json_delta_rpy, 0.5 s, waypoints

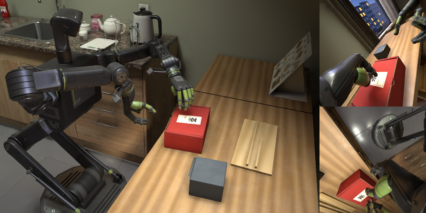R 478 -91 151, 72 44 -54, -59 -3 -81, 49, tips 15 15 124, 24 79 125, 7 79 126, -10 40 66, -21 39 60. L 558 61 129, 32 -33 -89, -62 63 -46, 0, tips 9 -52 115, 20 -41 122, 3 -55 127, -13 -51 122, -28 -53 110. Base. Camera 899 -929 755, -35 78 -51, 91 41 1

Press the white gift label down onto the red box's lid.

{"right": {"position": {"x": 0.3, "y": 0.1, "z": 0.0}, "grip": 0.52, "thumb": {"thumb_x": 0.1, "thumb_y": -0.8, "thumb_z": 0.0}, "index": {"index_x": 0.0, "index_y": 0.2, "index_z": 0.0}, "middle": {"middle_x": 0.0, "middle_y": 0.1, "middle_z": 0.0}, "ring": {"ring_x": 0.0, "ring_y": 0.0, "ring_z": -0.1}, "little": {"little_x": 0.2, "little_y": 0.0, "little_z": 0.1}}, "left": {"position": {"x": -21.8, "y": 17.8, "z": 33.4}, "rotation": {"roll": 0.0, "pitch": 0.1, "yaw": 0.0}, "grip": 0.20, "thumb": {"thumb_x": 1.9, "thumb_y": 24.3, "thumb_z": 6.6}, "index": {"index_x": 3.1, "index_y": -24.0, "index_z": 4.4}, "middle": {"middle_x": -0.1, "middle_y": -7.7, "middle_z": -1.7}, "ring": {"ring_x": 0.0, "ring_y": -13.5, "ring_z": -0.1}, "little": {"little_x": 0.4, "little_y": -12.2, "little_z": 0.0}}, "base": {"forward": 0.0, "left": -0.2, "turn_left": 0.0}}
